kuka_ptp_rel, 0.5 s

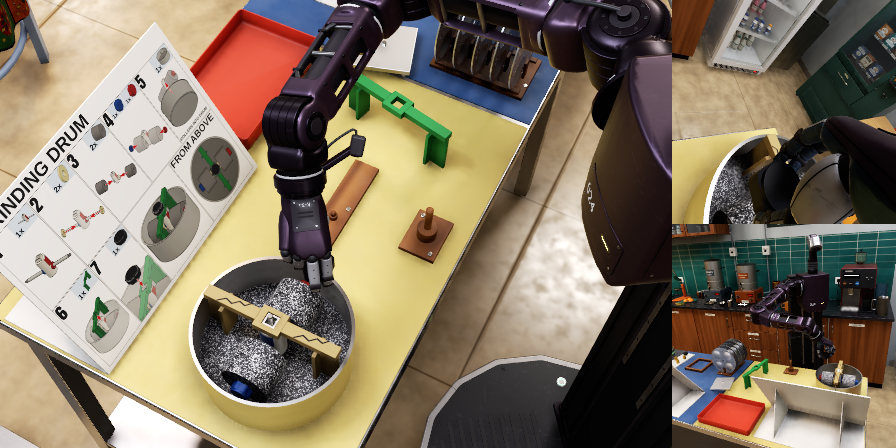R joints 71 49 -84 105 100 -56 -44, 437 -82 1028, 0 0 -100, -2 100 0, 40, tips 12 13 105, 21 65 105, 5 66 105, -9 36 47, -18 35 43. Torso joints 799. Base. Camera 468 514 2060, -5 -54 -84, -99 11 -1

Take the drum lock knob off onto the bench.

PTP_REL {A1 -6.17, A2 16.26, A3 -2.23, A4 20.78, A5 -22.80, A6 10.36, A7 29.88}
GRIP(25.2)
SET_thumb({thumb_x -1.0, thumb_y -5.8, thumb_z 2.5})
SET_index({index_x 0.2, index_y 2.8, index_z 0.8})
SET_middle({middle_x 0.2, middle_y 1.8, middle_z 0.4})
